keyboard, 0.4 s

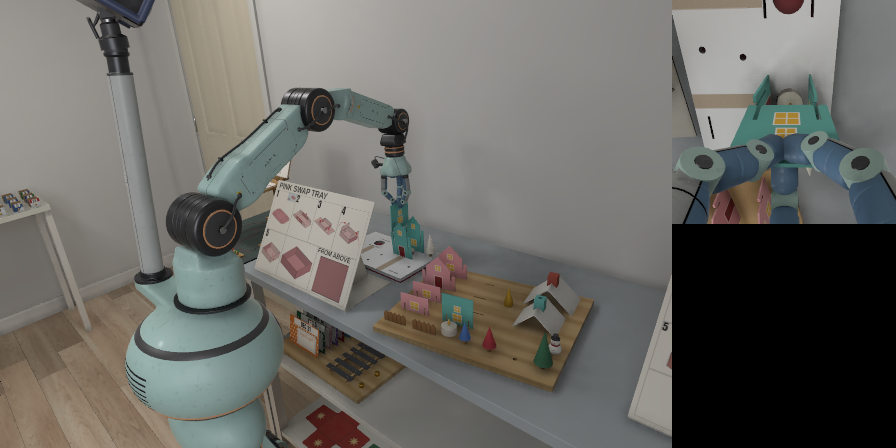R 139 520 1405, 0 100 -5, 99 1 17, 0, tips 0 -7 146, 6 3 146, -9 5 147. Base. Camera 701, -4 38 93, 99 10 0

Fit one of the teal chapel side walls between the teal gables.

> d1 f10 z6
